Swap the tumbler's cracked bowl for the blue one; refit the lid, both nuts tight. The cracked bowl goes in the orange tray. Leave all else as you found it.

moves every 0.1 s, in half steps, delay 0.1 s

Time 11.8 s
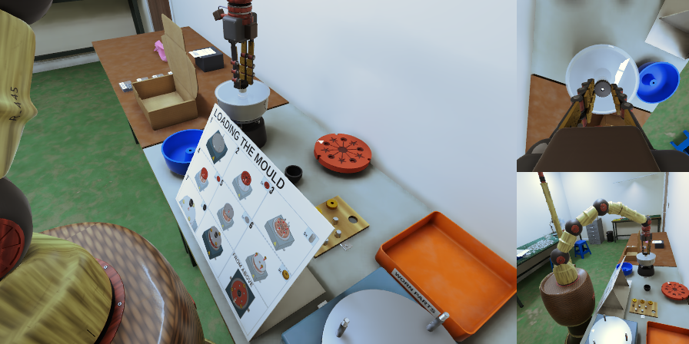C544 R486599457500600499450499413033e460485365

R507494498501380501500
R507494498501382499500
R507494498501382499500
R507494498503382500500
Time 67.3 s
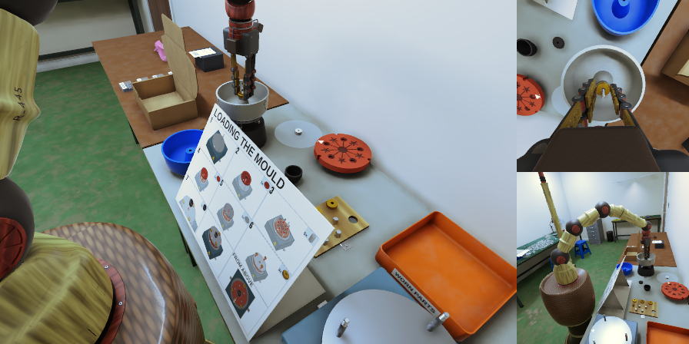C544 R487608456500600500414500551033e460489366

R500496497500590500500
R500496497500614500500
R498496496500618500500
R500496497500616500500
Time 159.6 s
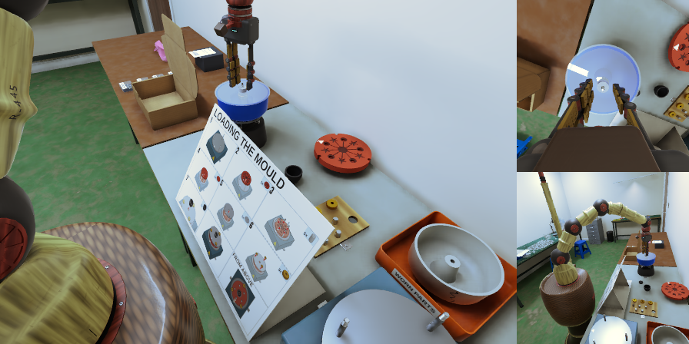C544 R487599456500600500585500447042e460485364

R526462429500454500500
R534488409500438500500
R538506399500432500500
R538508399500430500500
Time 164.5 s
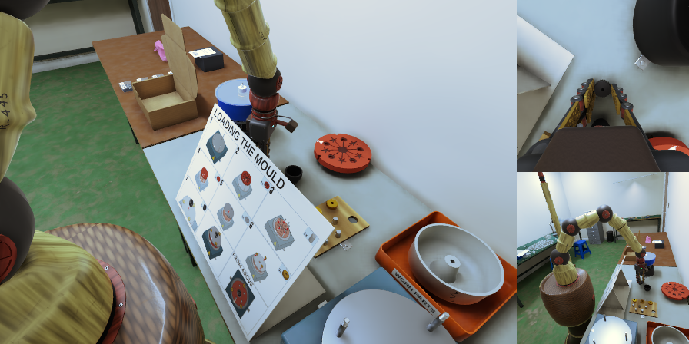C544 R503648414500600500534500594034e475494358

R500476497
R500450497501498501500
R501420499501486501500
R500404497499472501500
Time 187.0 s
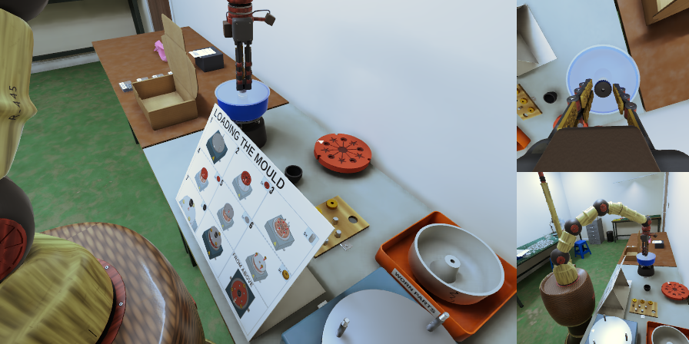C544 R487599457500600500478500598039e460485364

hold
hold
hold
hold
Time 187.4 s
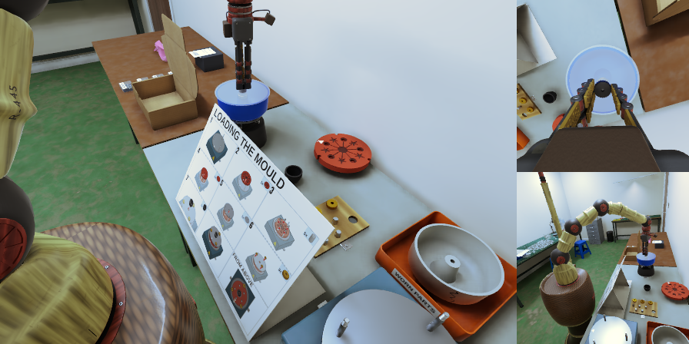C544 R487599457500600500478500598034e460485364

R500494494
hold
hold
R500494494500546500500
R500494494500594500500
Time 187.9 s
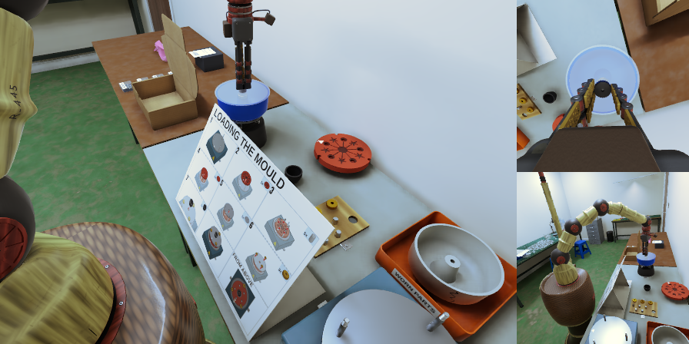C544 R487599457500600500488500599033e460485364

R500496494500616500500
R500496494499618499500
R500496494499618499500
R500496494499618499500
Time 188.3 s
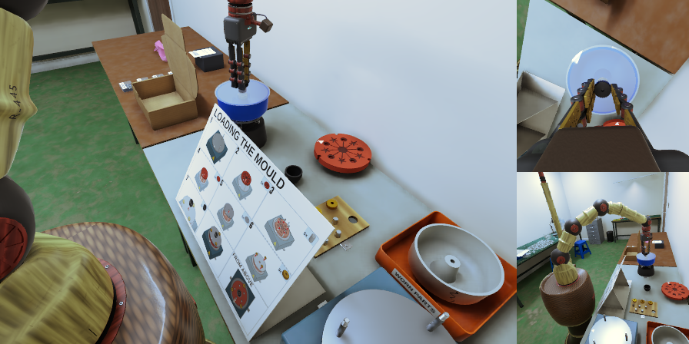C544 R487599457500600500557500582033e460485364

R500496494500620500500
R500496494499620499500
R500496494499618499500
R500496494500618500500
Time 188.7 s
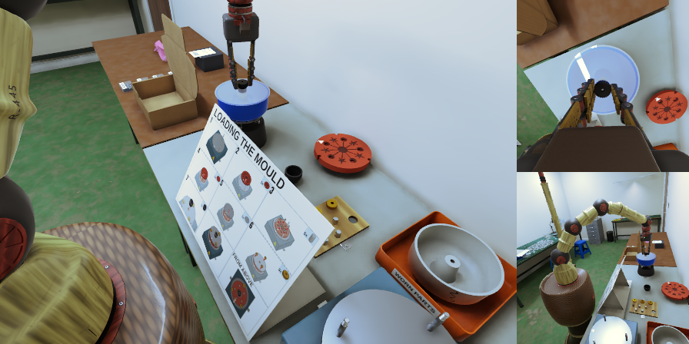C544 R487599457500600500600500502033e460485364

R500496494500618500500
R498496496499618499500
R498496496499618499500
R498496496499618499500
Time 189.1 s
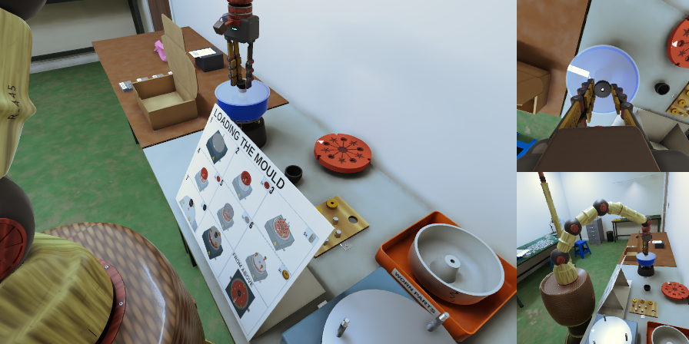C544 R487599456500600500568500427033e460485364

R498496496499618499500
R500496497499618499500
R500496497499616499500
R500496497497616500500
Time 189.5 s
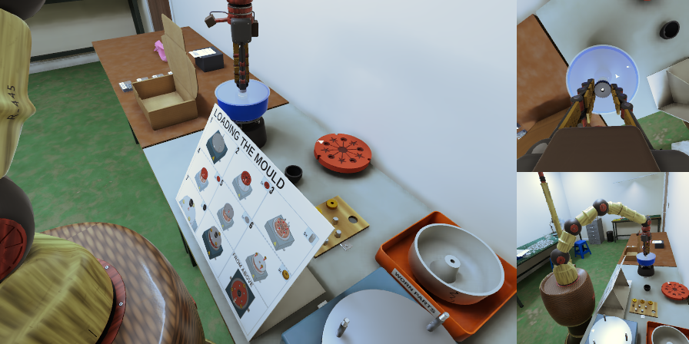C544 R487599456500600501502501400033e460485364

R500496497499618501500
R500496497499618501500
R501494496499618501500
R501494496499618501512
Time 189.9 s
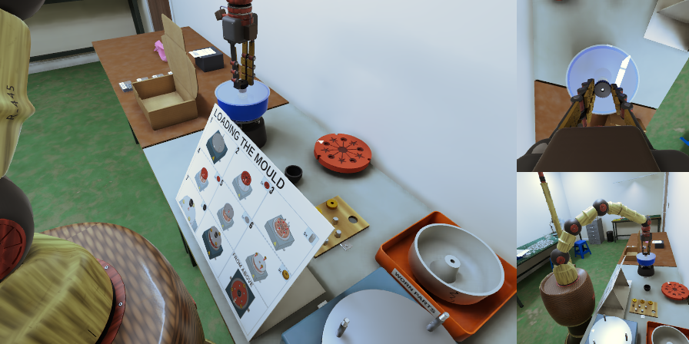C544 R487599456500600501427500432033e460485364

R501494496499618501500
R501494496499610501500
R501494496499568501500
R500496497500514500500
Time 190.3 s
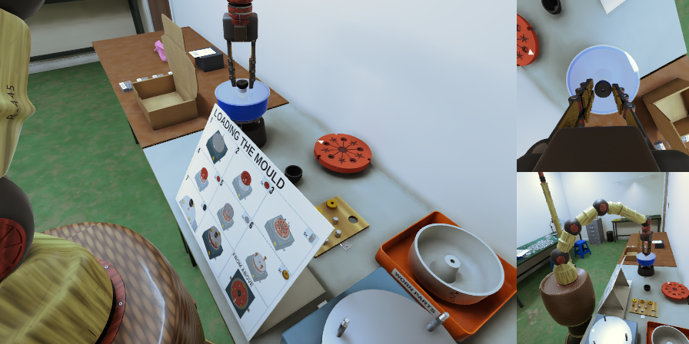C544 R487599456500600500400500504042e460485364

R497496497500454500500
R497496497500410500500
R500496497500386500500
R500496497500382500500
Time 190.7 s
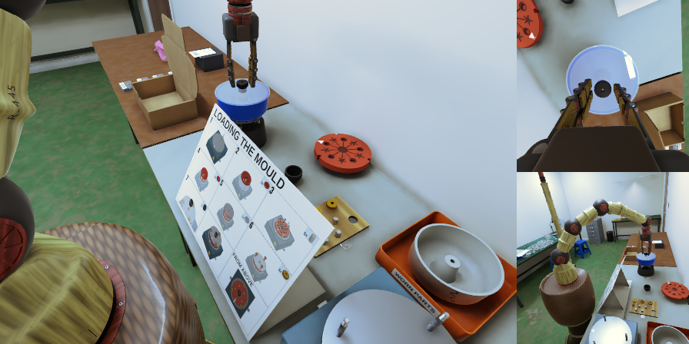C544 R487599456500600500406500466046e460485364

R500496497500384500500
R500496497501384501500
R500496497501382501500
R501496496500382500500
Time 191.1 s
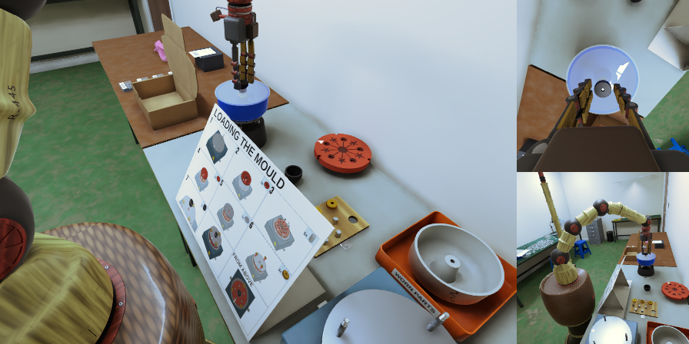C544 R487599457500600500473500404046e460485364

R498496496500384500500
R498496496500384500500
R500494497500384500500
R500494497500384500500
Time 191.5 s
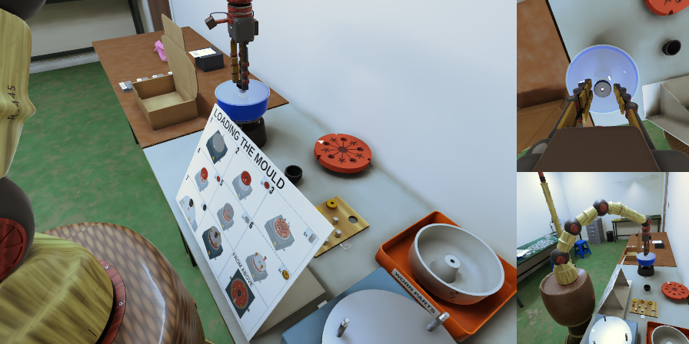C544 R487599456500600500553500415046e460485364

R500496497501384501500
R500498497501382501500
R501496496500382500500
R500496497500384500500
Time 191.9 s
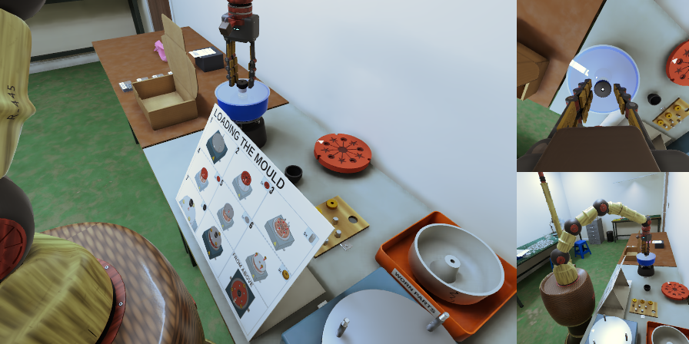C544 R487599456500600500596500472046e460485364

R500496497500384500500
R500496497500384500500
R500494497501384501500
R498496496501384501500
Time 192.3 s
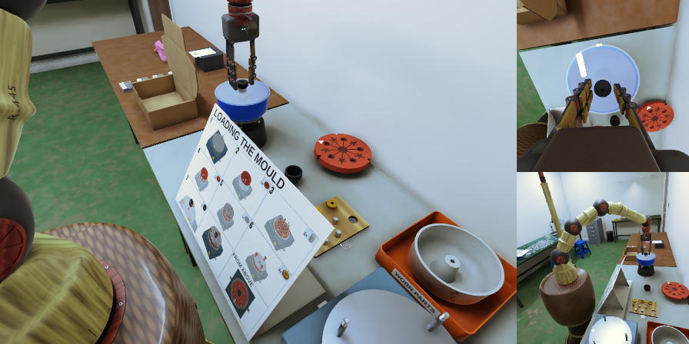C544 R487599456500600500580500560046e460486364

R501496496501384501500
R500496497501382499500
R500496497501382499500
R498496496500384500500
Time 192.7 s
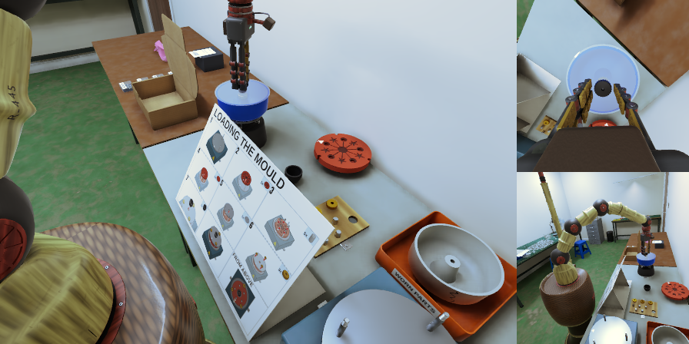C544 R487599457500600500519500598046e460485364

R498496496500384500500
R500496497501384501460
R500496497501384501460
R501496496500390500460
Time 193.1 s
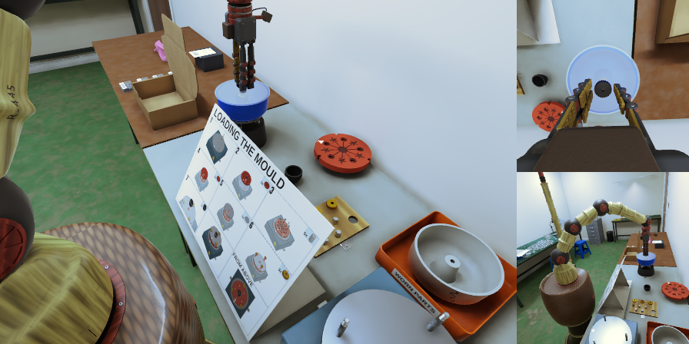C544 R487599456500600500440500580046e460485364

R500496497500428500500
hold
R500496497500496500460
R501496496500500500464
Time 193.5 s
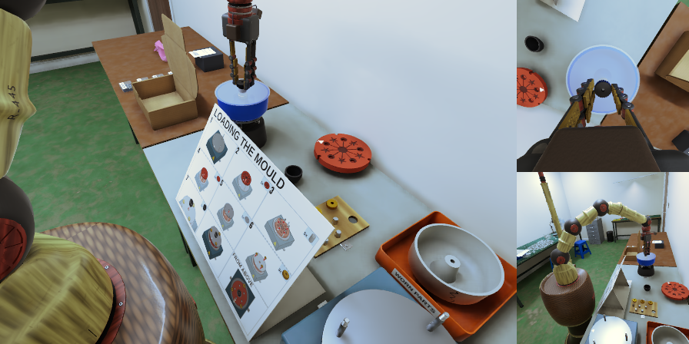C544 R487599457500600500413500549035e460486364

Re503502511
hold
hold
hold
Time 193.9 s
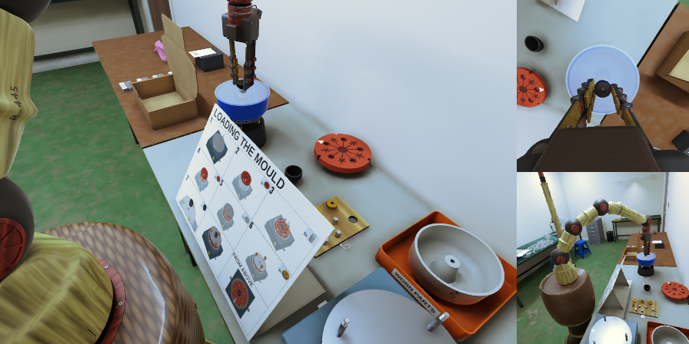C544 R487599457500600500413500549034e460485364

R501496496500548500500
R501496496500594500500
R501496496500616500500
R501496496500618500500
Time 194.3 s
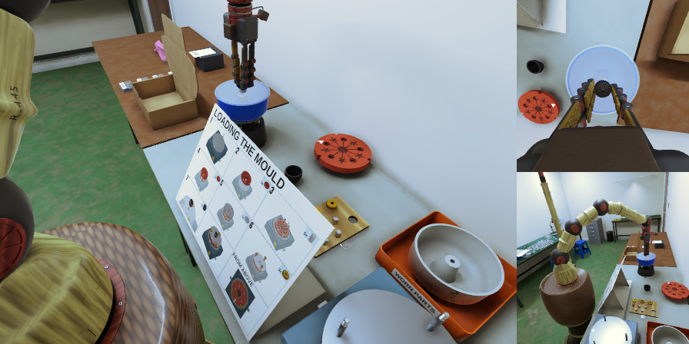C544 R487599457500600500448500585034e460485364

R501496496499620499500
R501496496499620499500
R501496496499620499500
R501496496499618499500
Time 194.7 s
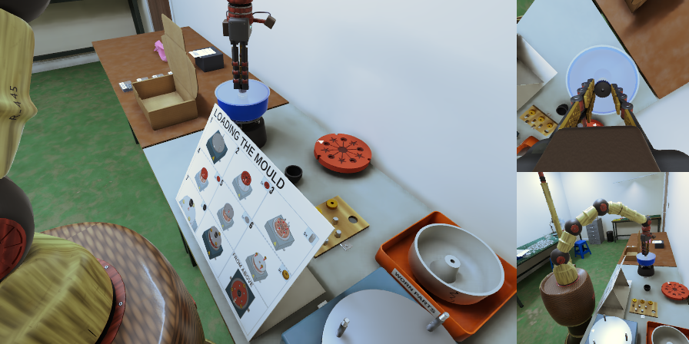C544 R487599457500600500529500596034e460485364

R500496494499618499500
R500496494499618499500
R500496494497618500500
R500496494499618501500
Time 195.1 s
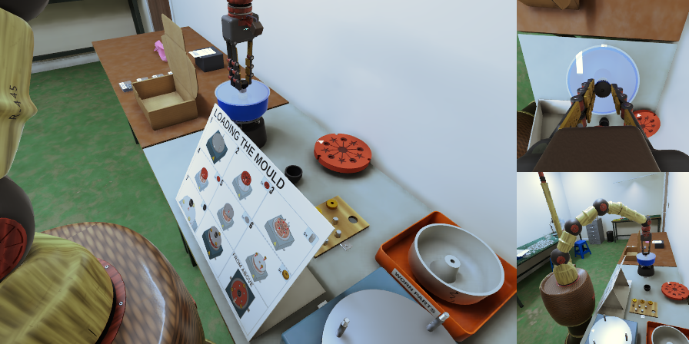C544 R487599457500600501586500552034e460485364

R500496494499618501500
R500496494499618501500
R500496494499618501500
R500496494499618501500
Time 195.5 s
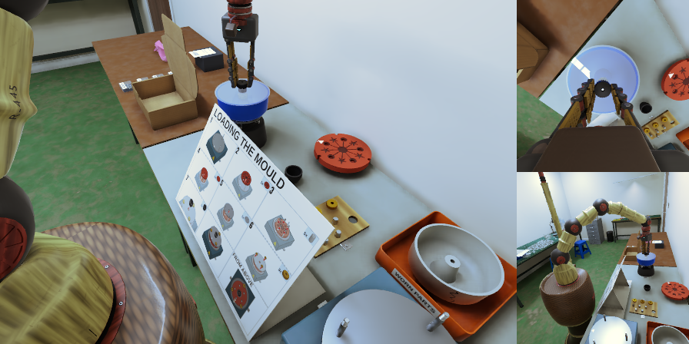C544 R487599457500600500592500461034e460485364

R500496494499618501500
R500496494499618501500
R500496494500618500500
R498496496500620500500
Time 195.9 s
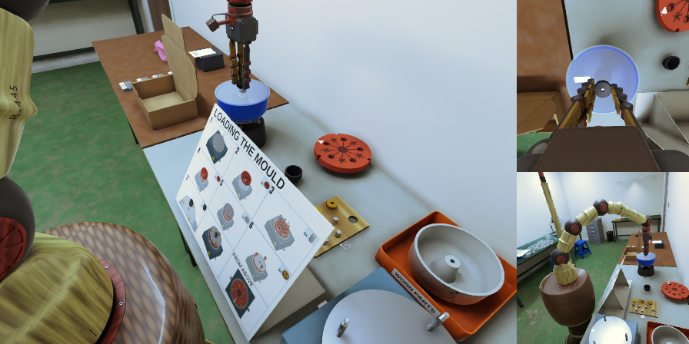C544 R487599456500600500543500410034e460485364

R501496496500620500500
R503496497500620500500
R504496496500610500500
R500496497499596499500
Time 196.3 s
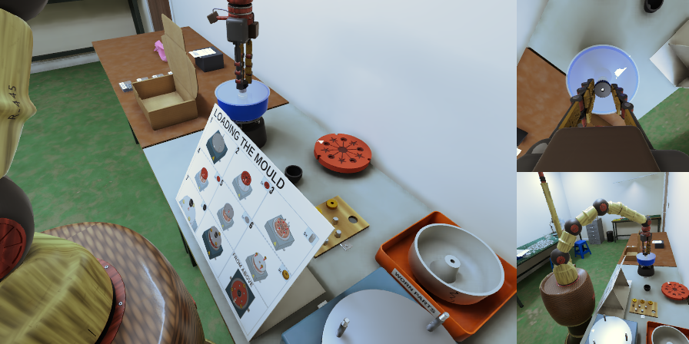C544 R487599456499600501456500410035e460485364

R501496496499578499500
R501496496499562499500
R500496497500538500500
hold
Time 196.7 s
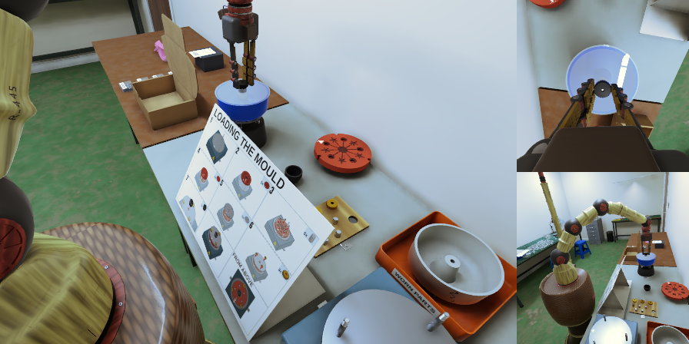C544 R487599456500600500424500435034e460485364

hold
hold
R501496496500524500500
R501496496500544500500
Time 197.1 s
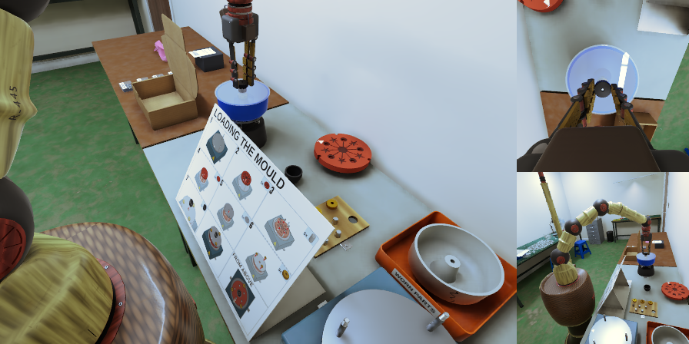C544 R487599456500600500422500438034e460485364

R501496496500536500500
hold
R501496493501506499500
hold
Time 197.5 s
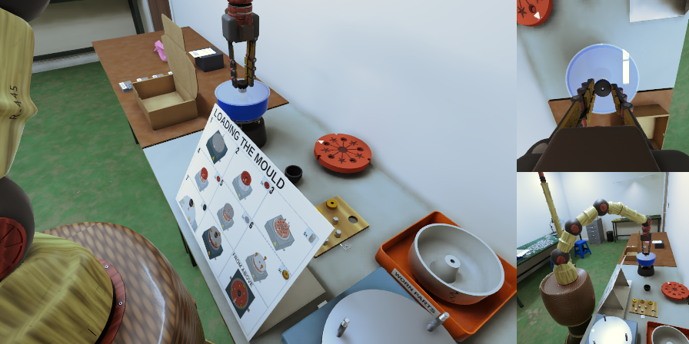C544 R486599457499600500412499453034e460485364

hold
R501496493499502499522
hold
hold
hold
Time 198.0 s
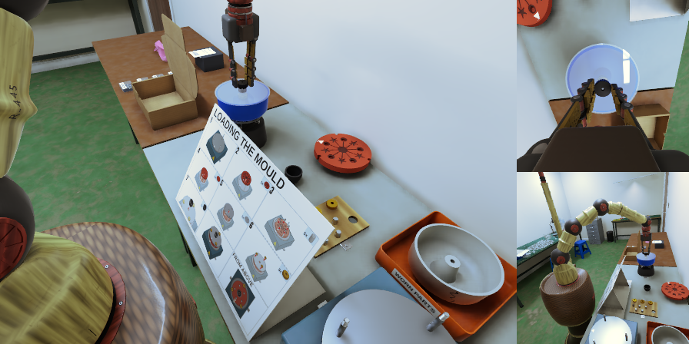C544 R486599457499600501411500454034e460485364

hold
R499498499
hold
hold
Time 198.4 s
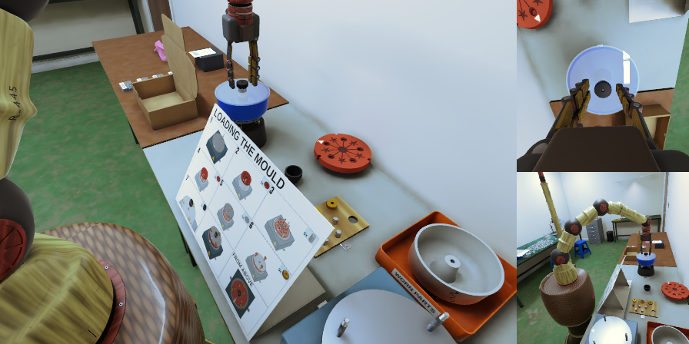C544 R487599456500600500411500455056e460485364

R500492497500500500540
R500476497500500500540
R498456496500500500540
R498430493500492500540
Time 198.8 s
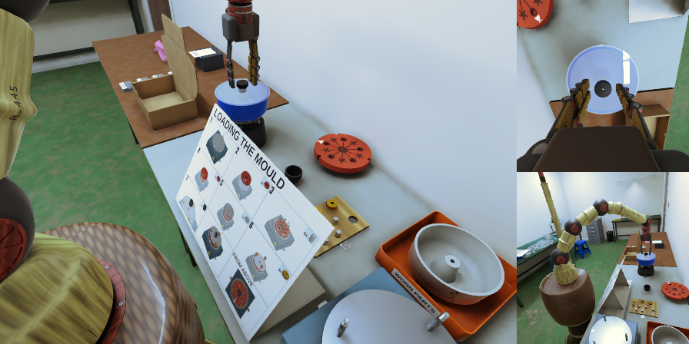C544 R487598456500600500411500455056e460485364

R495414485500482500540
R492406471500472500540
R487410455500466500534
R486422447500468500500
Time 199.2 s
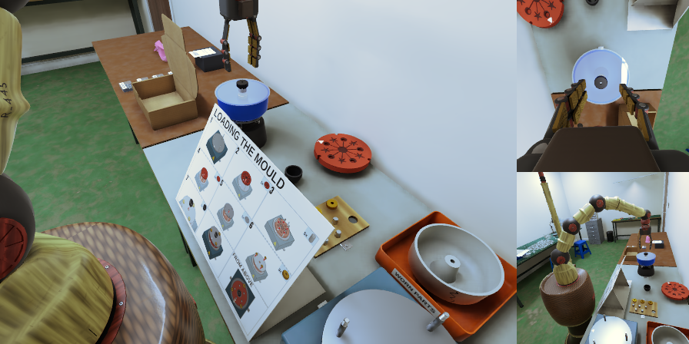C544 R486582454500600500417500445074e458477358

R485438446500476500500
R487456455499486501500
R490470469
R496484483
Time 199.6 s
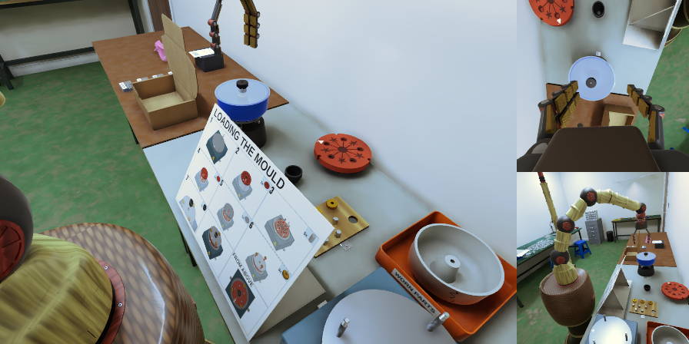C544 R483569443500600501428500430100e454465346

hold
hold
hold
hold
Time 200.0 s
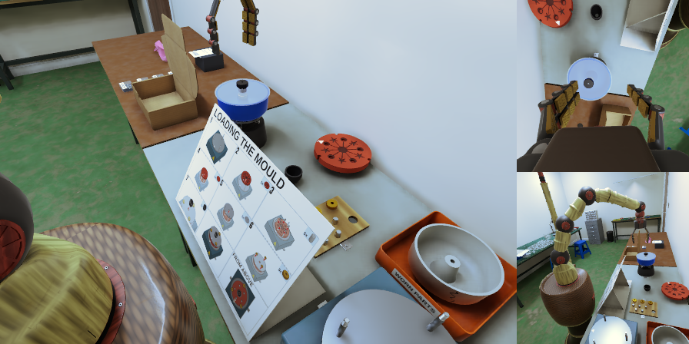C544 R482568442500600500428500431100e454465346

hold
R498496496
R498498496
hold
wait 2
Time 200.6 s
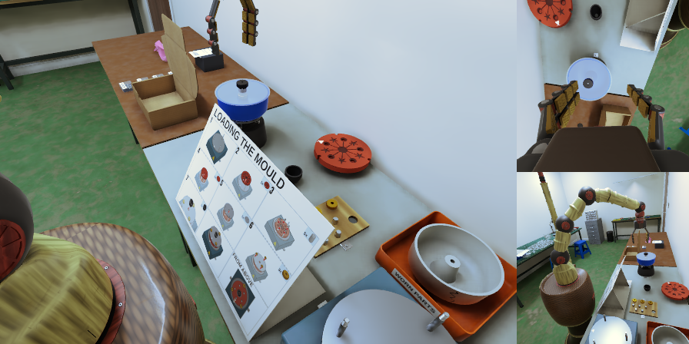C544 R482568442500600500428500431100e454465346

hold
hold
hold
hold
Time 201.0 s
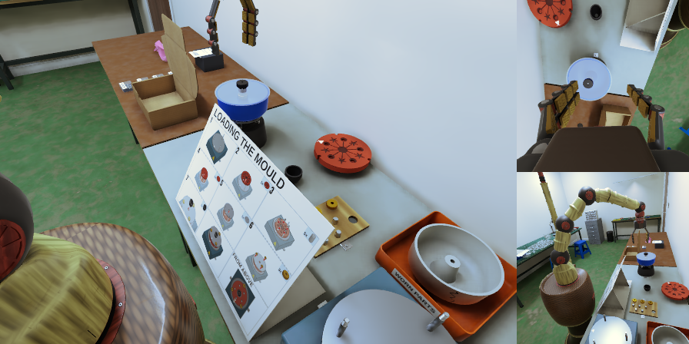C544 R482568442500600500428500431100e454465346

hold
hold
hold
hold
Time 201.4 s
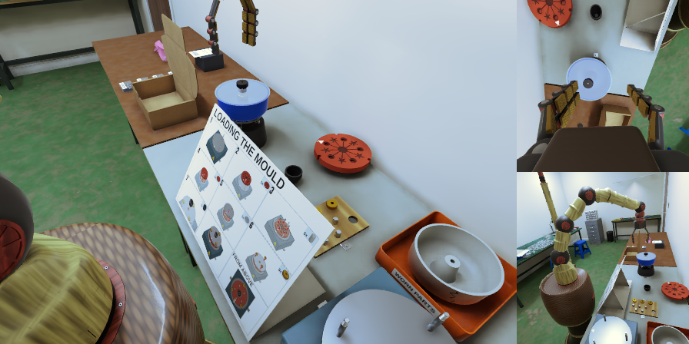C544 R482568442500600500428500431100e454465346

done
